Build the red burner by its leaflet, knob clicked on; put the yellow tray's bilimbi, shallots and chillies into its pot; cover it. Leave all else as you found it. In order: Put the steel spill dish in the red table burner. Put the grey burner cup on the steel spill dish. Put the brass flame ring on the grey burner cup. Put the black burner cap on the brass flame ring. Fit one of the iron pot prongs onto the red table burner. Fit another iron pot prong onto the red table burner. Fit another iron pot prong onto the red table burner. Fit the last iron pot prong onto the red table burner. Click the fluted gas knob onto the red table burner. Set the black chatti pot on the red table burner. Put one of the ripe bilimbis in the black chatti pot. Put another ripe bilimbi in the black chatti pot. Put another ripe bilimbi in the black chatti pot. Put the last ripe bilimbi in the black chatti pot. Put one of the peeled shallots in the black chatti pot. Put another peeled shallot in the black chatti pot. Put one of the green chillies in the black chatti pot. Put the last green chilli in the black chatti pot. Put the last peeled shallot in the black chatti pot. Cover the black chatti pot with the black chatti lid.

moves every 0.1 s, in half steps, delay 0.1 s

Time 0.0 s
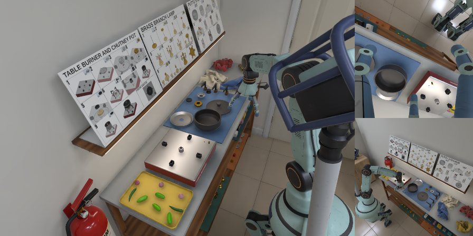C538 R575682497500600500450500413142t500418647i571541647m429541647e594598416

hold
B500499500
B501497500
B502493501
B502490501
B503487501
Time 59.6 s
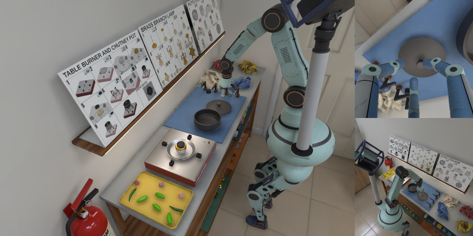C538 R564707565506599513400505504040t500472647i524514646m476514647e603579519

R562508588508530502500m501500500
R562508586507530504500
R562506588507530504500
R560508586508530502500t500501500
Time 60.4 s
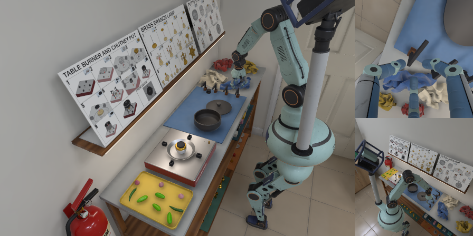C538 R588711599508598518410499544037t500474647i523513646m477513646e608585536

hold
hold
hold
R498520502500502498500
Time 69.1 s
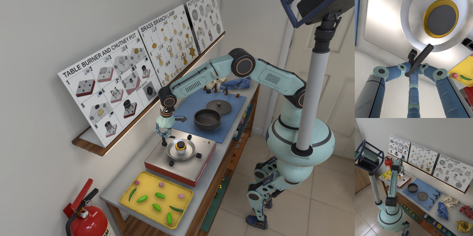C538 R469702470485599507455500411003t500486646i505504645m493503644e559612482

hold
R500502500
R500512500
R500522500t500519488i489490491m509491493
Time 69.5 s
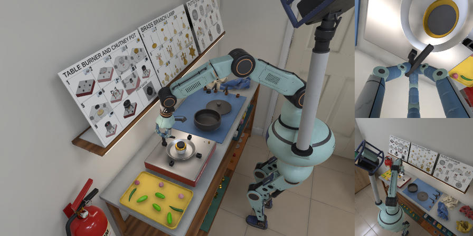C538 R469703470485598508455500411003t500486646i505504645m493503644e559612482

R500516500t500507497i497495498m502495498
R500506500t500499500i501500500m499500500
Rt500497500i503501500m497501500
Rt500495500i505502500m496502500
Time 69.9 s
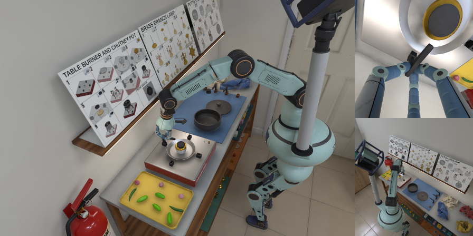C538 R469705470484598508455500411006t500484647i506505646m492504645e558613482

Rt500492500i514507500m489506501
Rt500492500
Rt500498500i509505501
Ri503502501m497502501
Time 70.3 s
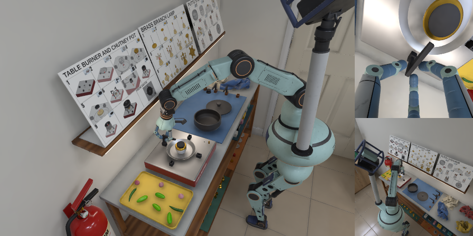C538 R469706470484598508455500411027t500475647i517510646m483510646e558614482

Rt500503500
hold
hold
hold
R500472502
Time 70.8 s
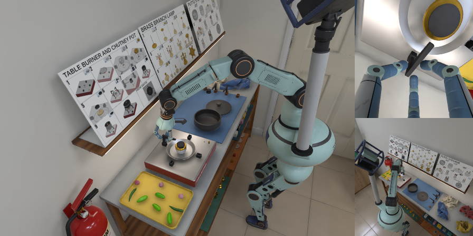C538 R469706470484598508455500411028t500478646i519511646m481511646e558614482

R504448509500502500500
R526450534498510502500
R546468563496520499500t500499500i501500500m499501500
R559486581496526499500
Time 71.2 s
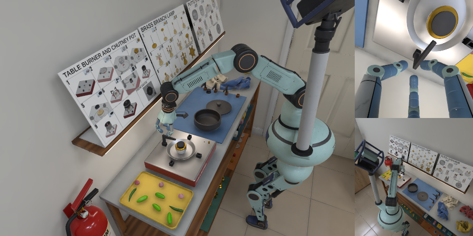C538 R473697475484598508451499413028t500478646i519511646m481511646e562608484

R564500589496528499500
R564506587496528499500
R566508587496528497500t500499500
R566510587496528497500
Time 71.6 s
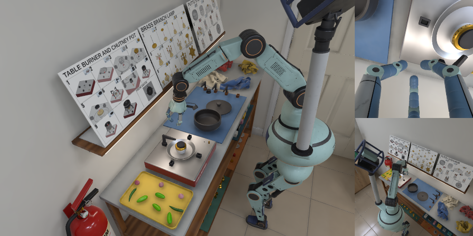C538 R486697494486599508433496425030t500477646i520511647m480512646e571597493

R564510589496530497500
R564508589496530497500
R565508589496528499500i501500500m499500500
R564510587496528499500
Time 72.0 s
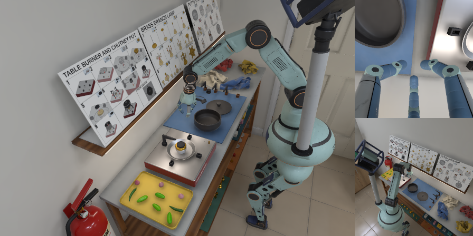C538 R500699514489599507419495442031t500476647i520511647m480512646e579590502

R566510587496528497500
R565510589498530498500
R565508589498530498500t500499500i500501500
R564510587498528498500
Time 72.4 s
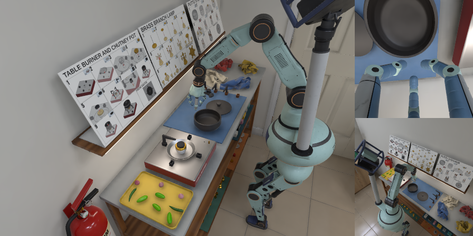C538 R515702534491599507408494462032t500476647i521512647m479512646e585586509

R564510587498528498500
R564510589498528498500
R564510587498528498500i501500500m499501500
R566510587498530498500
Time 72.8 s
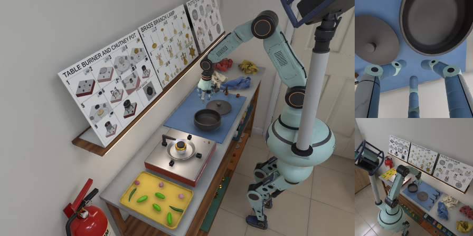C538 R529704553493600506402494482032t500476647i521512647m479512646e590585517

R564510587498528498500
R564510589498528498500
R564508589500530498500t500499500
R565508589500530498500
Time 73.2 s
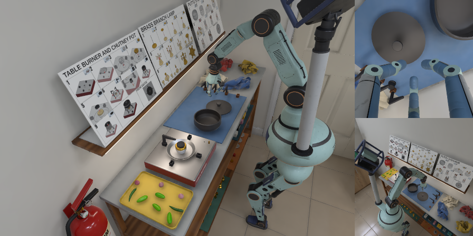C538 R543706572495600505400495504034t500475647i521512647m478513647e594586525

R565510589500530498500
R566510587500528498500
R565510589500528498500i501501500m499500500
R564510589500528498500
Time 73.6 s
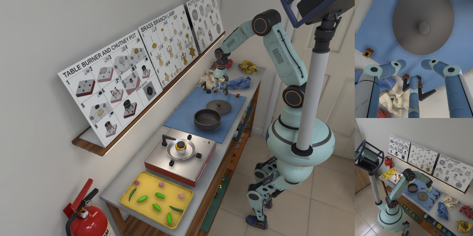C538 R557708592498600505404496526034t500475647i521512647m478513647e598589534

R562512584501528496500
R550518567501524496500
R537522550500518498500
R520516524
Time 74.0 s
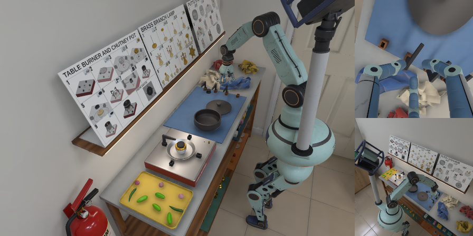C538 R569711609500600505410498544036t500475647i522513647m478513647e601594545

hold
hold
hold
R498518502500500498500
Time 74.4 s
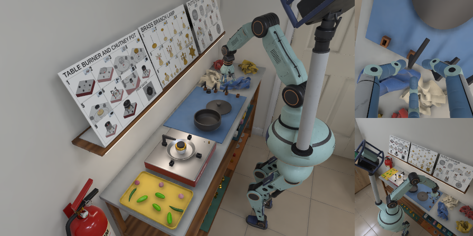C538 R571713611501600505411498546036t500475647i522513647m478513647e602596547

R496536501i499499500m501500500
R496540501500502498500t500506498i493496497m507496497
R500532500t500502500i498498500m502499500
R500518500t500507498i492495497m509495497
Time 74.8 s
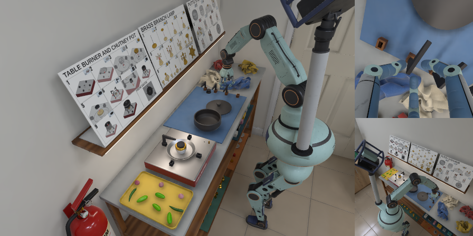C538 R570719611502600505411499546033t500476646i521512646m479512646e600599550

Rt500498501i502501501m498501501
Rt500499501i502501501m498501501
Rt500502501i499500502m501500502
Rm502499501
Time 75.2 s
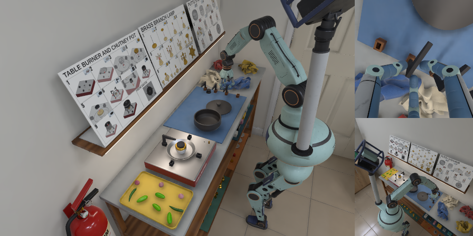C538 R570721611502600505412499547028t500478646i519511646m481511646e599600551

Rt500505500i496498500m504498500
Rt500505500i495497500m505497500
Rt500504500i495497500
Rt500505500m504498500
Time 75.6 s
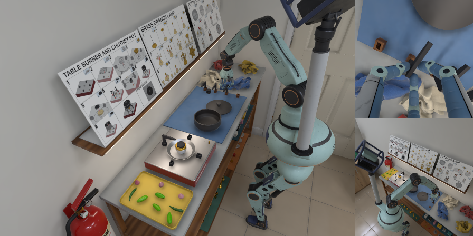C538 R570721611502600505412499547017t500484647i514508647m486508647e599600551

Rt500505500i495497500m505497500
Rt500499500i495497500m505497500
Ri494496499m500499499
Rt500499499i494495499m499500499
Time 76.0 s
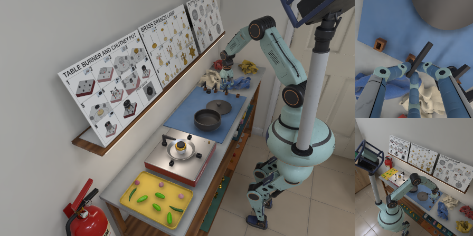C538 R570721611502600505412499547011t500485647i510507648m490507648e599600551

Rt500503499i497498498m503498499
Rt500511496i489493493m513492494
Rt500519491i481488485m522487486
Rt500523487i476484480m525485481
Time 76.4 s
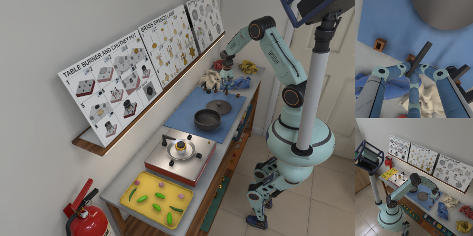C538 R570721611502600505412499547006t500485647i506505647m492505646e599600551

Ri477484480m522486482
hold
Ri478484481m523485481
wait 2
R500482500
R498464500
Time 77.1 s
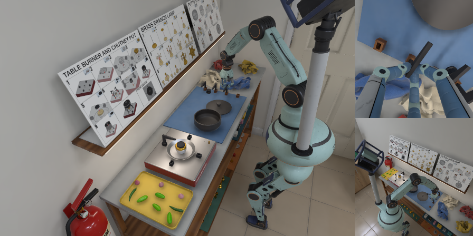C538 R570721611502600505412499547003t500486646i505504646m494505645e599600551

R498450500
R500440500
R500434500i477485480
R498430498500498500500
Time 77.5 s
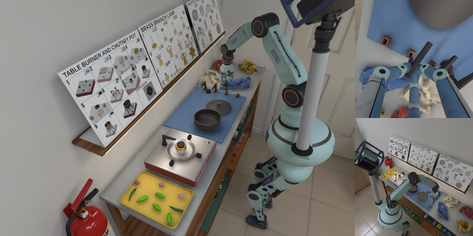C538 R570709611502600505412499547003t500486646i505504646m494505645e601596547

R488434479500488500500
R476440456500476500500
R463460429500462500500
R455478411500454500500
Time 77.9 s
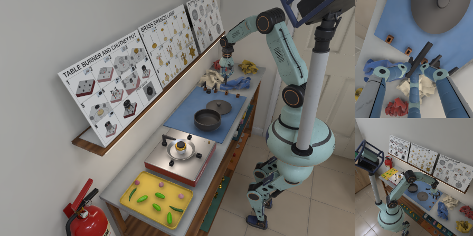C538 R566695604501600506406499535003t500486646i505505646m494505645e604588539

R452488406500450500500
R452488406500450500500
R452488406500450500500
R452488406500450500500
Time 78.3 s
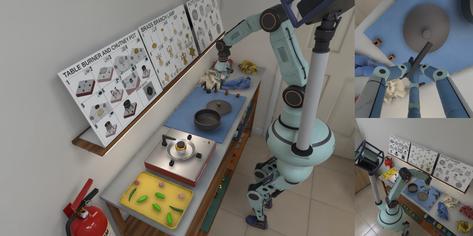C538 R556693583499600507400499498003t500486646i505505646m494504645e604582526

R450490404500450500500
R450490404498450500500
R450488404500450500500
R450488406500450500500
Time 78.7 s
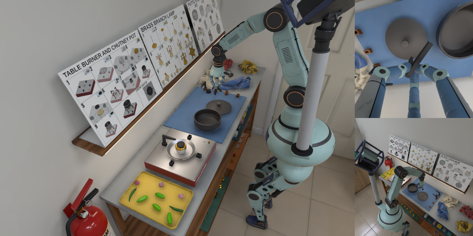C538 R545690562496600507408499460003t500486646i505505646m494504645e604578516

R452488404500450500500
R450488404502448500500
R450488406502448500500
R450490406502450500500
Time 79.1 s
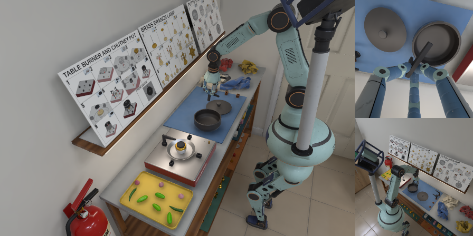C538 R536688544494600507427501432003t500486646i505505646m494504645e604576509

R450490404502450500500
R451490402502450500500
R450490406502450498500
R450488406502450498500
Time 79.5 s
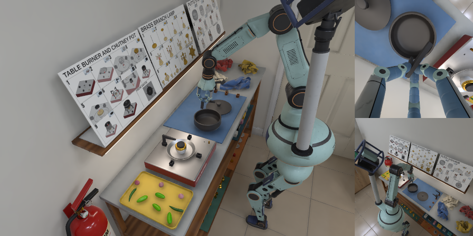C538 R524686520492599507462504407003t500486646i505505646m494504645e602576503

R450488406502450500500
R450488404504448501500
R450490404504450501500
R450490404504450499500
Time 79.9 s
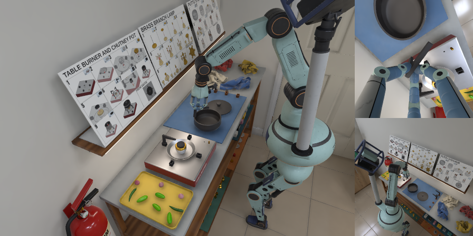C538 R513683499490599507500507400003t500486646i505505646m494505645e596578497

R450490404504450499500
R450490404504450501500
R450492404506450501500
R450494404506450499500
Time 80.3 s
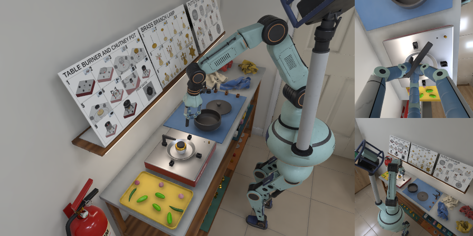C538 R502681478487599507537511408003t500486646i505505646m494504645e589582490

R452496406506450499500
R452500406506450501500
R452510406506452501500
R455524411506454499500
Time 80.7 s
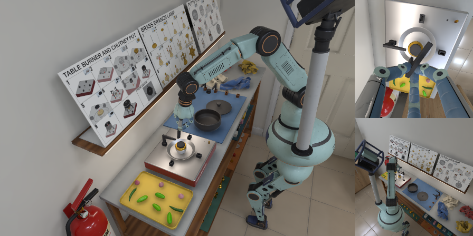C538 R492680457485599508569516429003t500486646i505505646m494505645e579590480

R460552425506460499500
R469574441504468501500
R479574461502478500500
R488560477502488502500
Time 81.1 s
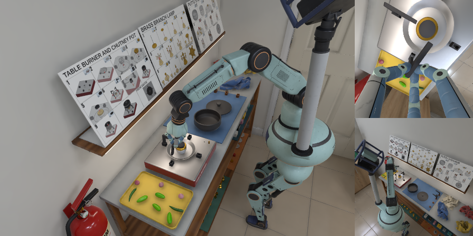C538 R484693441484598508586517452003t500486646i505505646m494505645e570601470

R494536491
hold
hold
hold
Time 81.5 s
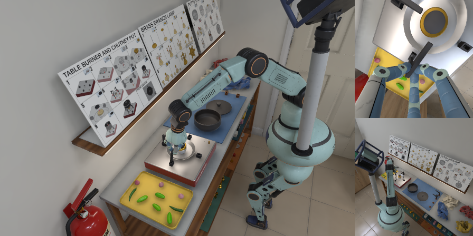C538 R483699439483598508587519455003t500486646i505505646m494505645e566606468

R502504500500500502500
R504510501501498504500
R502510500
R502506500
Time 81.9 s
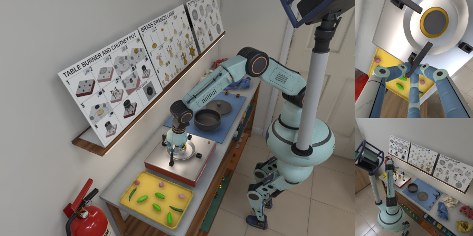C538 R483700439481598508587520456003t500486646i505505646m494505645e567605468

R502504498
R502502498
R496502501496502491500
R489502506491500482500
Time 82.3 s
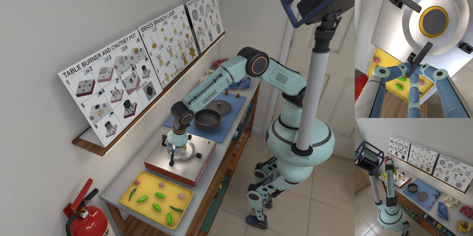C538 R483701439482598508587520456003t500486646i505505646m494504645e567605468

R484506509490500480500
R486506509489500482500
R491504506492500488500
hold
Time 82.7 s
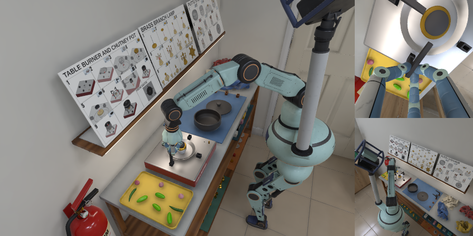C538 R481702441496600501589504455003t500486646i505505646m494504645e561613469

hold
hold
R500512500
R500522500t500516491i482488486m518489487
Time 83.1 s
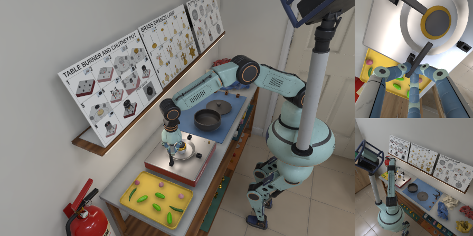C538 R480703440496600500589503455003t500486646i505505646m494504645e560614470

R500516500t500506497i493496496m506496496
R500506500t500499500i501500500m499500500
Rt500497500i503502500m497502500
Rt500496500i504502500m496502500
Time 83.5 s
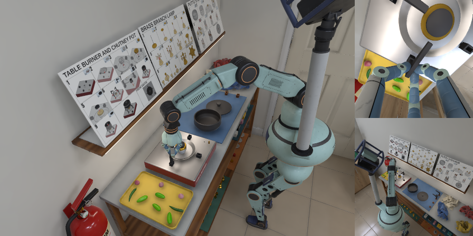C538 R480705441496600500589503455006t500484647i506505646m493505646e560615470

Rt500490499i511505500m490505500
R500500500i511505501m490505501
Rt500497500
hold
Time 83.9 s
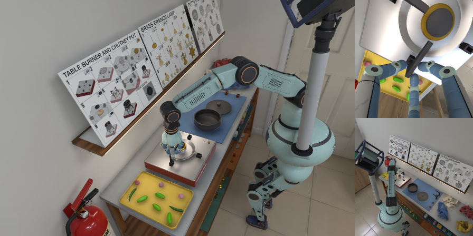C538 R480706441497600500589503455026t500475646i516510646m484510646e560616470

Rt500503500
Ri501500500m499500500
Rt500501500
Rm499500500
R500496500
R500474502
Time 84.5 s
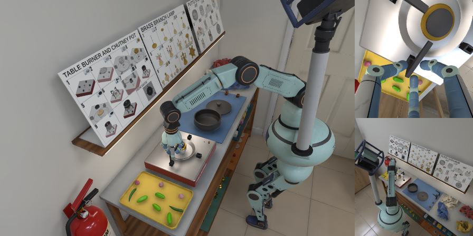C538 R480706441497600500589503455028t500478646i519511647m481511646e560616470

R504452509500504500500
R517454538500520500500
R530472572500536500500t500499500i501500500m499500500
R536486593500546500500
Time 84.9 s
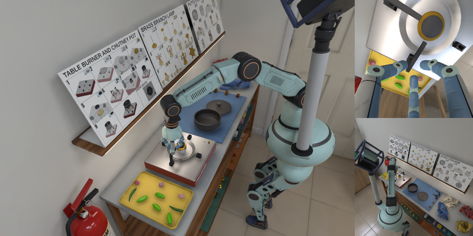C538 R482698444496600500586503449028t500478646i519511647m481511646e562610472

R539496598500550500500
R541502598500550498500
R541504598500548498500
R541506600500550500500
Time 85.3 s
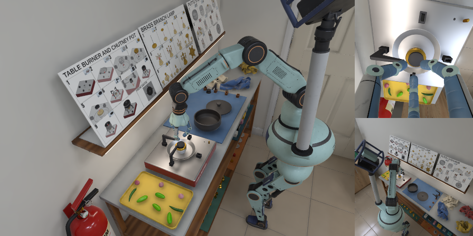C538 R490697465496600501562503421030t500477646i520511647m480511646e569599483

R541508598500550500500
R541508598500550500500
R539508598500550500500t500499500i501501500m499501500
R541508598500550500500
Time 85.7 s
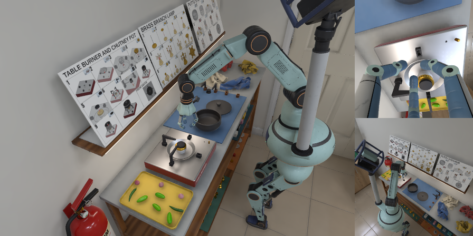C538 R499698487497600502528502404030t500477646i520511647m480511646e576592493

R542508596500548500500
R541508598500550500500
R541508600502550500500
R541508600502550500500
